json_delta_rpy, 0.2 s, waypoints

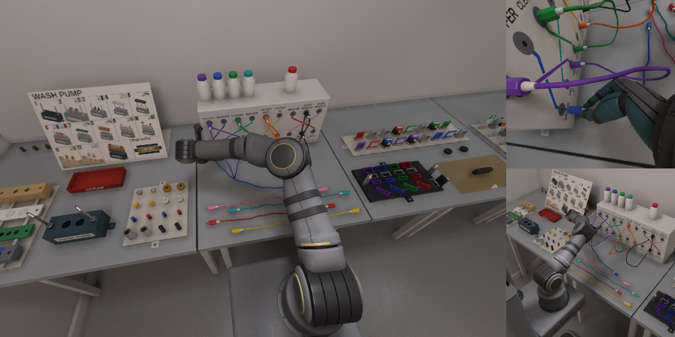R 606 198 76, 80 16 -58, -19 -85 -49, 0, tips 12 32 105, 14 47 106, 5 37 57. Base. Head -10 51. Camera 15 146 675, 62 -11 -78, -17 -98 0

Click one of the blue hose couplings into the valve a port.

{"arm": {"position": {"x": 5.2, "y": 0.0, "z": -0.1}, "thumb": {"thumb_x": 1.0, "thumb_y": 5.1, "thumb_z": -1.3}, "index": {"index_x": 0.7, "index_y": -5.9, "index_z": -2.1}, "middle": {"middle_x": 0.0, "middle_y": 0.0, "middle_z": -0.4}}}
